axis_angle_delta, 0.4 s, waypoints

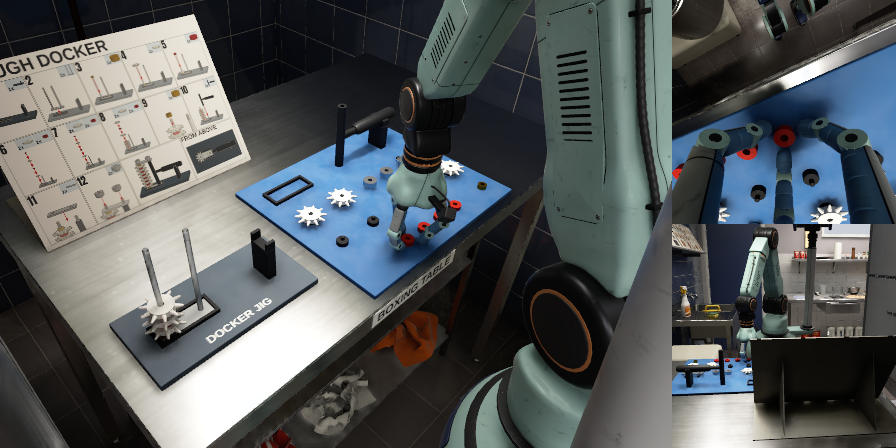R 292 -174 24, 0 0 -100, 85 52 0, 33, tips 0 -24 146, 21 12 146, -21 12 146. Base. Camera -13 423 598, 47 -60 -65, -76 -64 4

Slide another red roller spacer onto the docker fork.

position: 0.0 0.0 -0.1; rotation: -0.38 -0.88 -0.28 0.1; gripper: 1.3; thumb: 0.0 1.1 0.0; index: -0.9 -0.5 0.0; middle: 0.9 -0.6 0.0
base: 0.0 0.0 0.0
